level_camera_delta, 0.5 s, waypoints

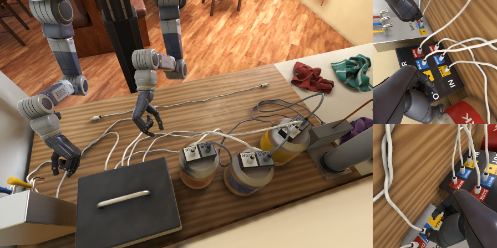R -426 639 189, -31 58 -75, 91 40 -7, 12, tips 15 27 125, 15 66 125, 6 44 74, -10 40 66, -21 39 60. L -104 566 318, 57 64 -52, 77 -17 62, 13, tips 15 -28 124, 15 -67 125, 7 -44 74, -10 -40 66, -21 -39 60. Base. Camera 736, 0 85 52, 100 0 0

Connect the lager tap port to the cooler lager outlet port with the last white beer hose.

R513499624491547493501t500499500i500500500m500500500r500500500l500501499 L664521617496461501499t500500500i500500500m500500500r500500500l500500500 B500500500
